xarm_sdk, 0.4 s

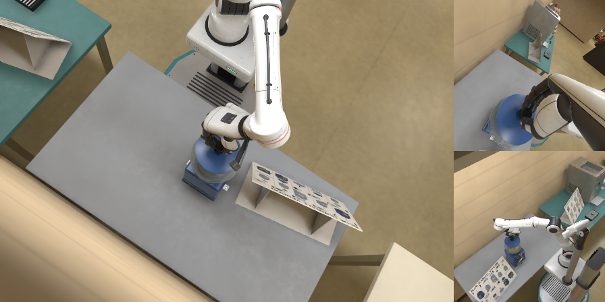R 535 246 1162, 4 17 -99, -12 -98 -17, 21, tips 22 43 176, 35 85 178, 9 86 178, -15 60 80, -31 60 72. Base. Camera 898 313 2263, -31 -3 -95, -52 84 14
arm.set_servo_cartesian([534.6, 245.6, 1161.7, -170.3, -0.9, -7.3])
arm.set_gripper_position(129)
arm.move_thumb(21.6, 43.2, 176.2)
arm.move_index(34.9, 84.8, 177.6)
arm.move_middle(9.0, 85.7, 177.5)
arm.move_ring(-14.6, 60.4, 79.7)
arm.move_little(-31.4, 59.6, 72.0)
base.move(0.0, 0.0, 0.0)

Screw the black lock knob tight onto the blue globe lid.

arm.set_servo_cartesian([533.3, 245.7, 1163.6, -170.3, 0.2, -59.2])
arm.set_gripper_position(36)
arm.move_thumb(26.1, 80.9, 161.5)
arm.move_index(30.8, 66.7, 170.8)
arm.move_middle(7.9, 68.0, 168.8)
arm.move_ring(-14.9, 60.8, 79.5)
arm.move_little(-30.8, 59.6, 71.9)
base.move(0.1, 0.1, 0.0)
